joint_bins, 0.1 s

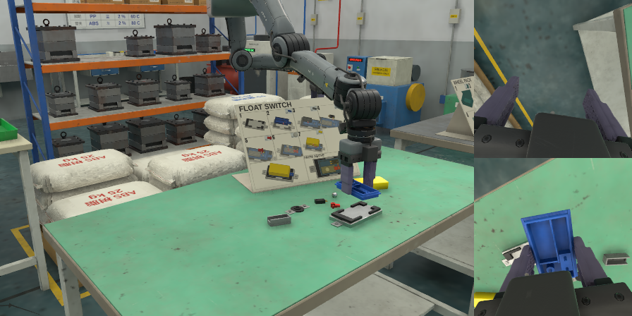R joints 16 31 68 44 16 -77 -15, 226 -772 128, 0 0 -100, -95 -31 0, 58. L joints -1 0 1 94 -1 -90 -1, 437 256 147, 5 0 -100, 0 -100 0, 94. Torso joints 666. Base. Camera -195 -1749 522, 11 95 -29, 99 -12 -1

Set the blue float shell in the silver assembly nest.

132 124 127 128 146 132 148 129 128 128 128 128 128 128 128 255 128 128 128 128
